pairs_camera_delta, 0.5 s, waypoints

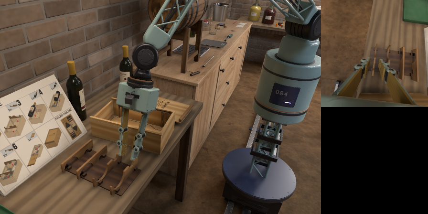R -114 157 907, -18 96 22, -89 -26 37, 36. Camera 730, 3 -86 -52

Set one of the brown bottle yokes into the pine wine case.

position x=-10 y=+74 z=+32 rotation rx=+0.0 ry=+0.2 rz=+0.5
